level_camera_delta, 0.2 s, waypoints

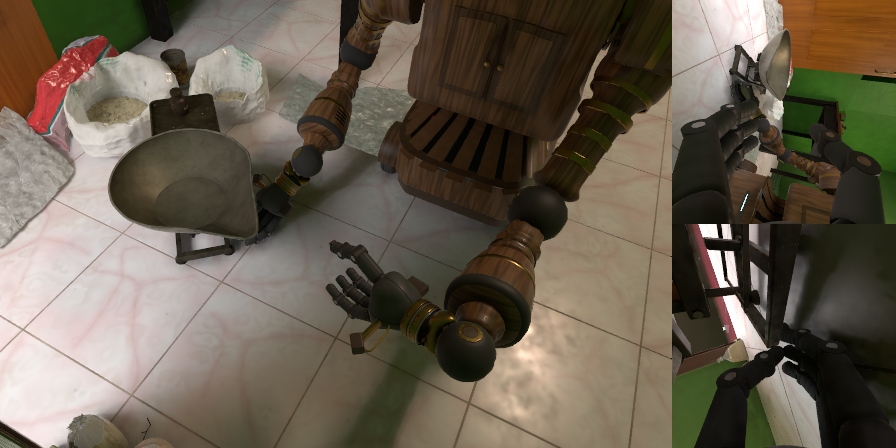R -189 932 726, -64 55 -54, 42 84 35, 0, tips 0 -9 144, 23 3 146, 0 6 147, -23 3 146. L 32 636 433, -68 22 70, -16 -98 15, 59, tips 0 39 145, 23 -38 146, 0 -37 147, -23 -38 146. Camera 967, 3 77 63, 100 -4 0

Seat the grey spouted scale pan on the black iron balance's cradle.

R479505493500501500500t500503499i500500500m500496498r500500500 L500500500500500500501t500500500i500500500m500500500r500500500
